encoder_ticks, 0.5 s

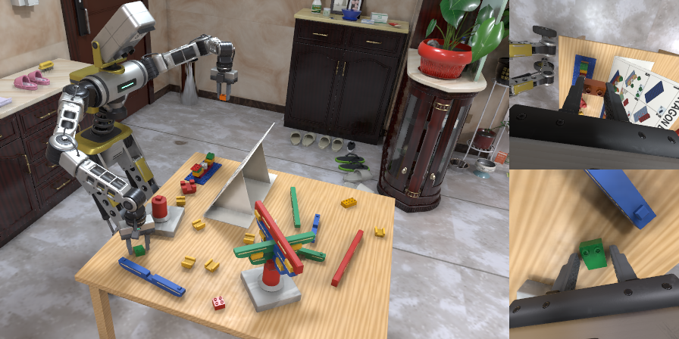R joints 73 58 -97 64 -89 67 46, 483 -454 16, 0 0 -100, -64 -77 0, 48. L joints 117 50 -98 97 109 -101 -40, 439 240 336, 0 0 -100, 100 3 0, 31. Torso joints 377. Base. Camera 1211 -1275 1011, -31 79 -52, 91 40 7
2877,2705,948,2771,1038,2811,2566,48,3384,2612,935,3151,3288,901,1588,31,377,0,0,2048

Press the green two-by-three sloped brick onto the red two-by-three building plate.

2893,2715,951,2787,1035,2829,2572,0,3384,2612,935,3151,3288,901,1588,21,377,0,0,2048
